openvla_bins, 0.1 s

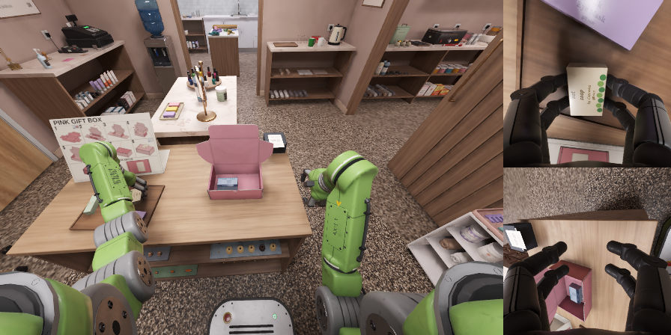R 205 78 595, -1 26 97, 3 97 -26, 52, tips 19 -34 147, 18 34 146, -18 34 146, -18 -35 147. L -521 125 755, 0 68 73, -95 23 -21, 43, tips 18 29 147, 18 -30 146, -18 -30 147, -18 29 146. Base. Camera 661, 0 -69 -73

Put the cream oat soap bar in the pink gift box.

128 128 128 128 128 128 105 128 128 128 128 128 128 128 128 128 128 128 128 128 127 127 128 128 128 56 128 128 128 128 128 128 128 128 128 128 128 128 128 128 128
